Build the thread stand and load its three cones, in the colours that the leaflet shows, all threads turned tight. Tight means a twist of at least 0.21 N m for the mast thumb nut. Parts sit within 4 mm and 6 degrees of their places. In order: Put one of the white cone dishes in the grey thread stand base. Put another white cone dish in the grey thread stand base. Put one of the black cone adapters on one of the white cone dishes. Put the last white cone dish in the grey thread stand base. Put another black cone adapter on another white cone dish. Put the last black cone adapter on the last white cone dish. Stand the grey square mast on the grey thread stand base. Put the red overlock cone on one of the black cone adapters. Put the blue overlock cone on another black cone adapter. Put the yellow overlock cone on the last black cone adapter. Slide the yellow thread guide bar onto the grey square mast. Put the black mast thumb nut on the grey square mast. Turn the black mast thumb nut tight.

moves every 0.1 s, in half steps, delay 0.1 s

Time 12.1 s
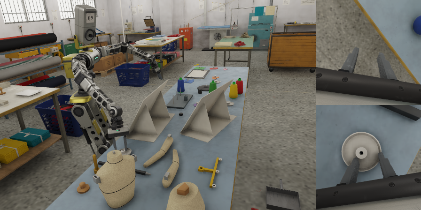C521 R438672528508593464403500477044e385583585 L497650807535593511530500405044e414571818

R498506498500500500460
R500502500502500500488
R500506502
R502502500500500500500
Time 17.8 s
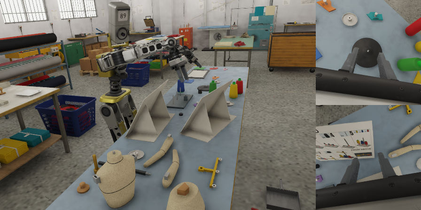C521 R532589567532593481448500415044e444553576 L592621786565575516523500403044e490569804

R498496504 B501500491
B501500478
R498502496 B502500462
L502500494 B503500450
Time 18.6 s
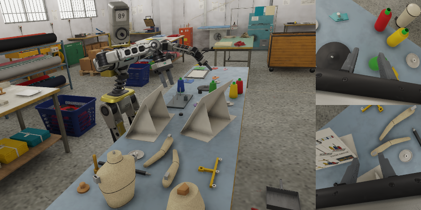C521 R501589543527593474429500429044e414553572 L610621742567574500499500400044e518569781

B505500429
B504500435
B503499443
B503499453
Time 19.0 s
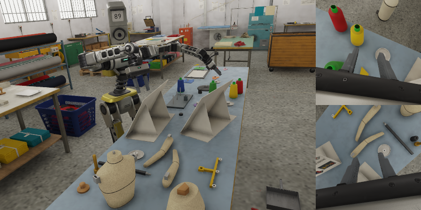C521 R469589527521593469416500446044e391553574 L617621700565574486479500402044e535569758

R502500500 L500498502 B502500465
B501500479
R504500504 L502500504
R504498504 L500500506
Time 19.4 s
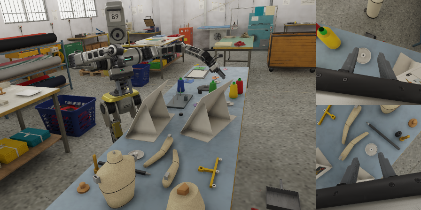C521 R454589523518593467411501454044e383553576 L618621681564574480470500405044e539569749

hold
hold
hold
R500530500 L500528500
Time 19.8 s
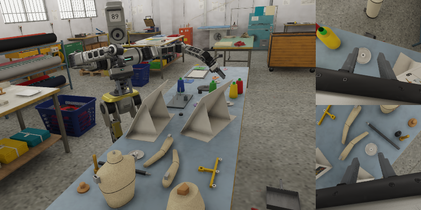C521 R455589523518593467411500453044e384553576 L618621683564574480470500405044e539569750

R502566500 L500562502
R502600498 L502594502500498500500
R502618498 L502612502
R502626498e492548494 L500620504
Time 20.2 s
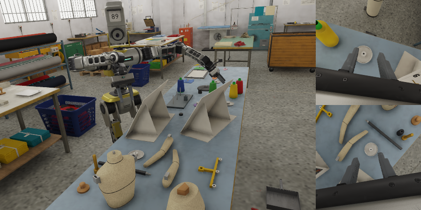C521 R455605523517593467411500454044e382562574 L618636683564574481471500404044e541571746

R502628498500498500500e498546496 L500616504e511536462
R502628500e506546496 L498594502
R502628500e510550496 L498566502
R502626500e518552500 L500530500
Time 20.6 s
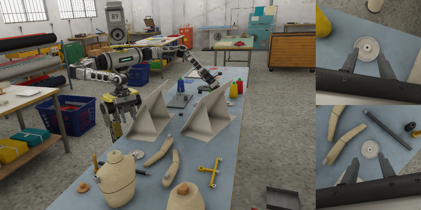C521 R456633523518593467412500453044e383572574 L618658683564574480471500404044e543578739

R502620500 L498510500
R502596500
R502568500
R502532500
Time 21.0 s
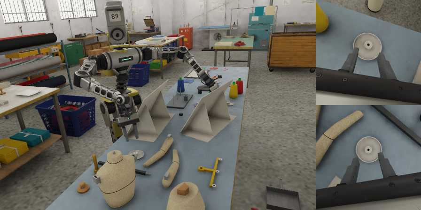C521 R456656523518593467412500453044e388582574 L618661683564574480471500404044e544578738

R500510500
hold
hold
R506532490 L506506498500492500500
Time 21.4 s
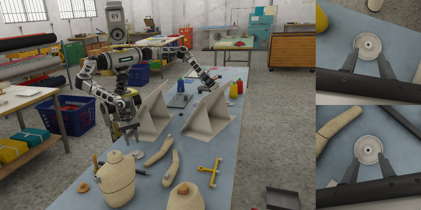C521 R456659523518593467412500453044e388583574 L618661683564574480471500404044e544578738

R512564480 L512514494500486500500
R512568478 L524530488500490500500
R510548482 L536542489
R506526490 L538544493
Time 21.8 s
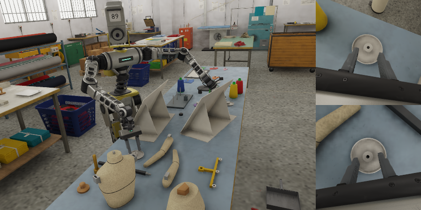C521 R459671519518593468412500453044e396591577 L623667681565574485477500403044e545582729

R502510496 L532536493
L518520496
L506508498
hold
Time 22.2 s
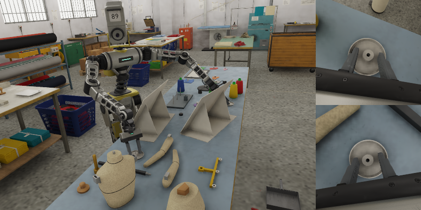C521 R459673518518593467412500453044e398592577 L627672681565574485477500403044e545586722

hold
R500500500500500500460 L500498500500500500460
R500500500500500500460 L500498500500500500460
R500500500500500500461 L500500500500500500465
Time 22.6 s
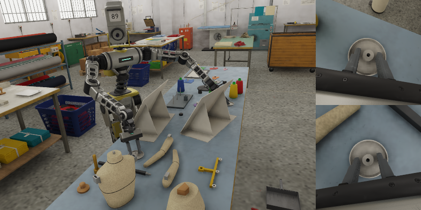C521 R459673518518593467412500453022e398592577 L627672681565574485477500403022e545586722

hold
hold
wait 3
R500470502 L502470500
R498438504e476456484 L506438504
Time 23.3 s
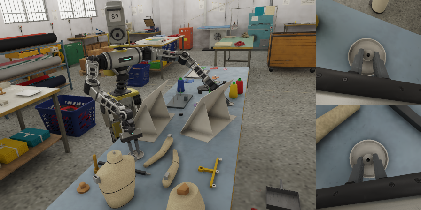C521 R459671518518593467412500453022e396591577 L627670680565574485477500403022e545585723

R490408516500504500500 L520408518
R487394532500508500500 L534394529
R487384540500512500500 L543386533
R487382542502512500500 L545386535
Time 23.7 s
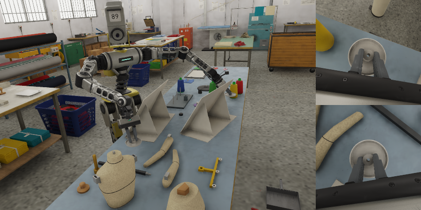C521 R457648524516592466410500457022e386578574 L634648686565574485477500403022e545575732

R485384546502512500500 L545386535
R481390554500514502500e460442505 L545388535
R473406570500520502500e462446507 L545388535e502474496
R467426589502524502500 L543394533
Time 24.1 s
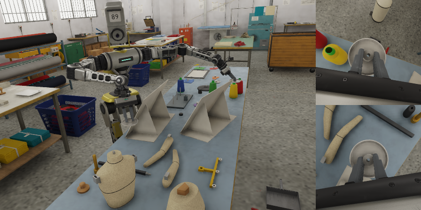C521 R452625537512592464405500468022e376566574 L643623694565575485477500403022e545570735

R464452605502528500500 L534414523
R460478613502530500500 L524442518
R458500617500532502500e482490504 L514470510
R458516617500532502500e496494502
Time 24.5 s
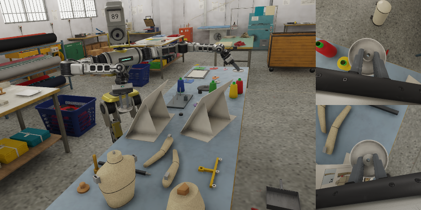C521 R444619560505592462401500489022e370563576 L649609697565574484477500403022e545566731

R460532613502530502500e506506498
R464544603502528500500e516514496
R473544578502522500500
R483538554502514500500 L500500500
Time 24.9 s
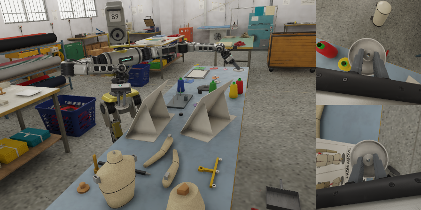C521 R436627581497592462400500509022e372565575 L649609698565574485477500403022e545567731

R490522528
hold
hold
hold
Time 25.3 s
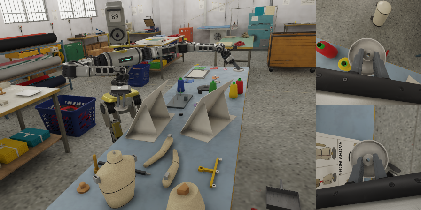C521 R435630585496593463401500511022e373566575 L649609698565574485477500403022e545567731

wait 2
B498500498
B492500492
B484500483
B475501474
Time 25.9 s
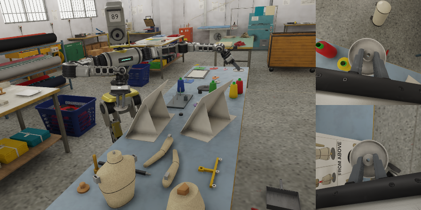C521 R432630586495593463401500513022e368566579 L648610695565574484476500403022e544567730

L498498498 B467501465
B459501456
R498500502 L498498498 B452502449
B446503443
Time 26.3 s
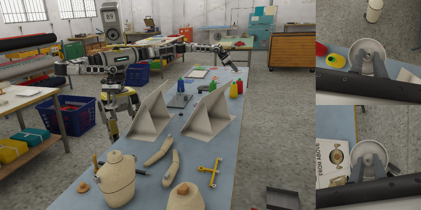C521 R411630598491593464403500524022e344566600 L638610681562574476465500406022e538567728

R498498502 B441504438
L500500500 B437504433
B434504429
R500500500500502502500 B432505426
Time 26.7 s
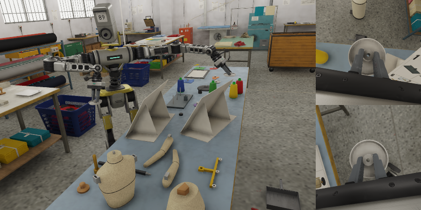C521 R378630624484593466409500542022e312566641 L617609662557574465447500415022e528567726

B431505425
B430505425
L500500500 B431505426
B433504428
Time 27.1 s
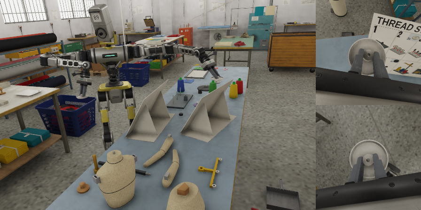C521 R348630661476593471422500563022e288566692 L589609644547574453429500429022e517567727

B436504432
B440504436
B445503441
L502502500 B451502448
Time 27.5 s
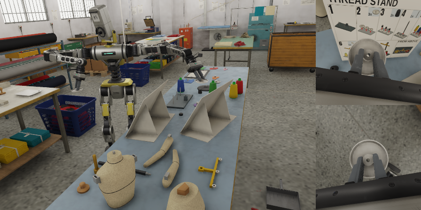C521 R328630700471593476436500577022e276566740 L561609634537574444417500445022e508567730

R500500498500500500500 L502500500 B458502455
B465501462
R502500498 B473501471
L502502500 B481500480
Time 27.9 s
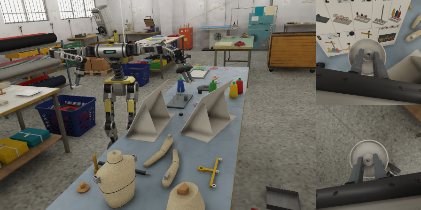C521 R320629726468593480447500585022e274566770 L542609631529574440410500456022e502567732

B490500489
R502500498 L502502500 B497500498
B500500507
L502502500 B501500517
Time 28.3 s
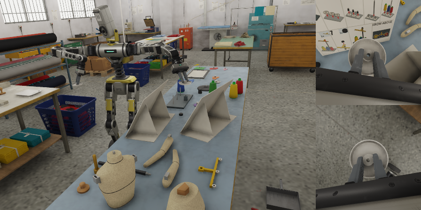C521 R320629732468593481449500586022e274566774 L539609631528574439409500459022e503567734

R500500500 B500500526
R502500498500498500500 L504500502 B500500535
B499500543
L502500502 B499500551
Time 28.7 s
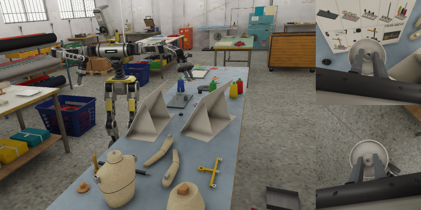C521 R327630725470593478441500581022e278566761 L555609645533574442413500451022e510567745

B500500557
L502500502500498500500 B500500564
B500500569
L500500502 B500500574
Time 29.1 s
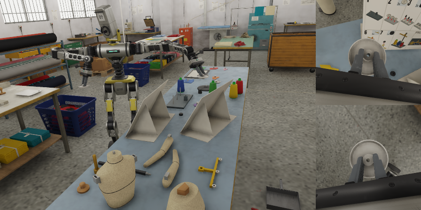C521 R343630714474593473427500569022e290566740 L582609676543574449424500435022e520567768

B500500577
L500500502 B500500580
R502500500 B500500581
B500500581
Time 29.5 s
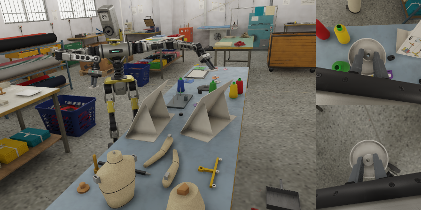C521 R367630704481593468413500550022e309566716 L608609724554574461441500419022e526567799

B500500580
B500500578
B500500576
B500500572
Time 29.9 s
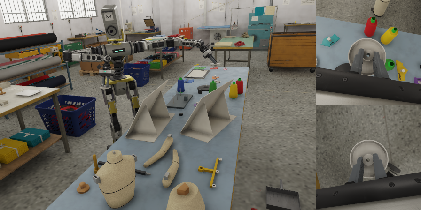C521 R393630700489593464404500527022e334566698 L622609777562574475462500407022e524567830

R498500500 B500500567
B500500561
B500500554
L500500498 B500500546
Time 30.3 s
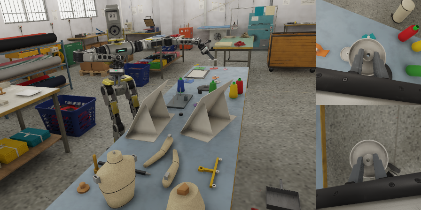C521 R414630702497593463400500508022e355566689 L624609823566574487481500402022e518567854

B500500539
B500500531
L500500498 B500500521
R498500500 B500500512
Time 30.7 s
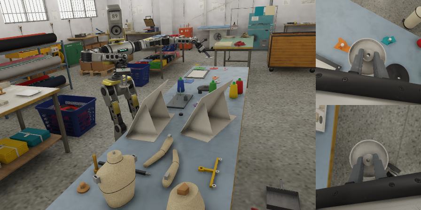C521 R426630704501593463400500497022e367566685 L621609847567574495492500400022e513567866

L502498494 B502500506
R498500498 B509500507
R500500498 B520500515
L502504500 B533501526
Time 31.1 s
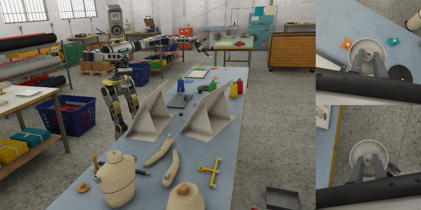C521 R430629704502593462400500494022e373566682 L621609851567574497495500400022e515567865

L502504502 B544501535
R504500500 B553502541
B559502546
B562503550
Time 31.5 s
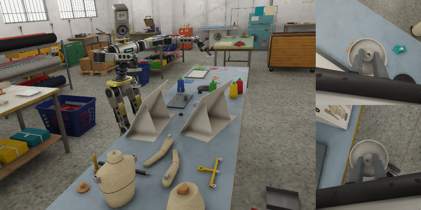C521 R457629695506593463401500483022e406566666 L631609863567574504506500400022e524567866

L502502502 B564503551
B563503550
B560503548
R500500500 B554503543
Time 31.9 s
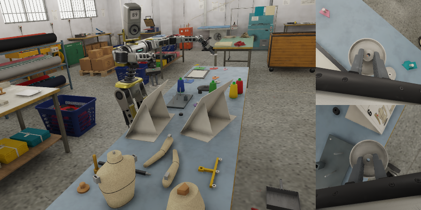C521 R495630688511593464405500468022e449566652 L642609881565574514521500402022e535567867

B546502537
B536501529
R496500500500500498500 B525500521
L498498498 B514500511
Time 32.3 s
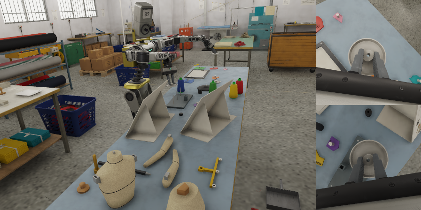C521 R522630688515593466409499459022e476566647 L648609894563574521531500405022e542567869

hold
L498498498
hold
hold
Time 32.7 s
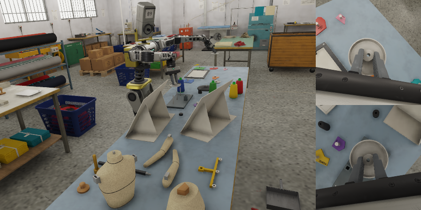C521 R525630688516593466409500458022e477566647 L648609895563574522532500405022e542567869

L502500500
hold
L500500500500502500500
hold
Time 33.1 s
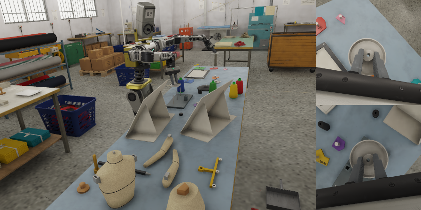C521 R525630688516593466409500458022e477566647 L648609895563574522532500405022e542567869

hold
hold
R490536504500516500500 L501508466500504504500
R482572510500534500500 L505516430502508506500
